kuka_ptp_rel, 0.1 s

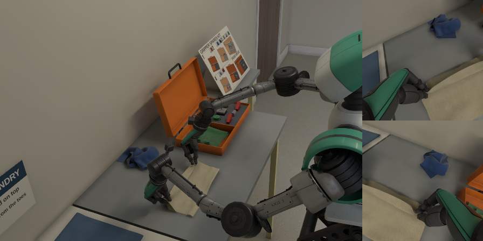R joints 87 30 -97 67 90 -53 46, 604 -93 842, -35 34 -87, 93 0 -38, 0, tips 15 41 125, 24 49 125, 6 50 126, -10 43 56, -22 42 51. L joints 57 24 -40 67 51 -79 30, 606 144 841, -36 -28 -89, -93 1 37, 0, tips 14 -42 126, 25 -49 125, 4 -49 126, -10 -42 56, -22 -42 51. Torso joints 258. Base. Camera 23 1115 1838, 39 -76 -51, -90 -42 -6

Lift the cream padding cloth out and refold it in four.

R: PTP_REL {A1 -0.13, A2 -0.25, A3 0.06, A4 -0.48, A5 0.09, A6 0.04, A7 -0.27}
L: PTP_REL {A1 -0.04, A2 -0.09, A3 -0.04, A4 -0.23, A5 -0.05, A6 0.19, A7 -0.10}
